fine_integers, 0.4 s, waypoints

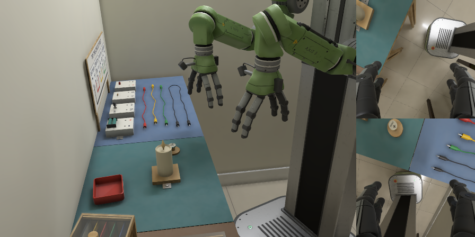R 355 -158 139, 1 2 -100, -1 -100 -2, 126, tips 18 -74 147, 18 74 147, -18 74 147, -18 -74 147. L 359 145 171, 1 -4 -100, -99 -13 -1, 126, tips 18 74 147, 18 -74 147, -18 -74 147, -18 74 147. Base. Camera 872 739 569, -37 -81 -44, -90 44 -5
35495,-15817,13899,-31239,113,-228,12610,1842,-7381,14668,1842,7363,14674,-1842,7363,14674,-1842,-7362,14674,35942,14473,17133,23393,-20587,566,12610,1842,7402,14656,1842,-7409,14653,-1842,-7409,14653,-1842,7410,14652,0,0,0

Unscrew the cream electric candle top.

35504,-15502,13938,-31258,113,-214,12610,1842,-7381,14668,1842,7362,14674,-1842,7362,14674,-1842,-7362,14674,35986,14804,17107,23388,-20576,582,12610,1842,7402,14656,1842,-7410,14652,-1842,-7410,14652,-1842,7410,14652,2383,6604,-758
